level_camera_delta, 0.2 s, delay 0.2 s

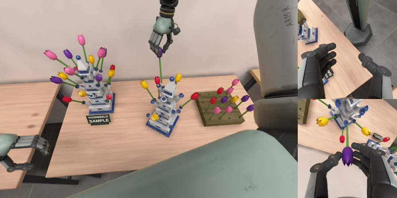R 57 389 553, -10 98 -18, -84 -18 -52, 25, tips 0 -22 145, 23 18 146, 0 21 147, -23 17 146. L -411 522 93, 62 77 -14, -60 35 -73, 55, tips 0 37 145, 23 -36 147, 0 -36 147, -23 -36 147. Base. Head -19 55. Camera 829, 0 83 57, 100 0 0

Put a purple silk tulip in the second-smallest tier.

R507531482501501502491t500504499i500500500m500495498r500500500 L501499500500500500501t500501500i500500500m500500500r500500500 B500500500
